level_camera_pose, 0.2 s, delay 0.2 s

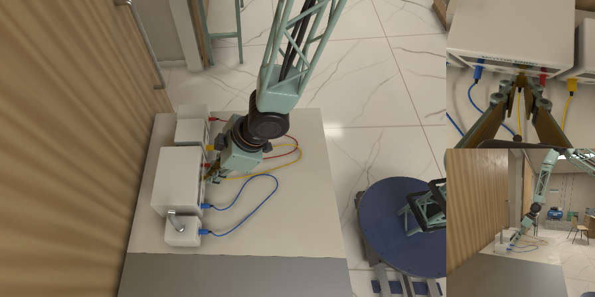R -115 762 370, -47 88 2, 5 0 100, 16. Base. Camera 818, -10 85 52, 99 11 0
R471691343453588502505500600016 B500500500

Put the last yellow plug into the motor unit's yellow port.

R467691343453588502505500600008
